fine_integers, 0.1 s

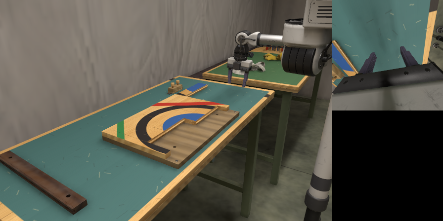R 588 -363 74, 8 0 -100, -100 0 -8, 68. Base. Camera 89 908 488, 55 -74 -39, -81 -59 -3
58752,-36348,7417,-21852,21811,-872,6782,0,0,0

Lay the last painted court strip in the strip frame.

58746,-36314,7442,-21855,21814,-881,6782,8,-826,1
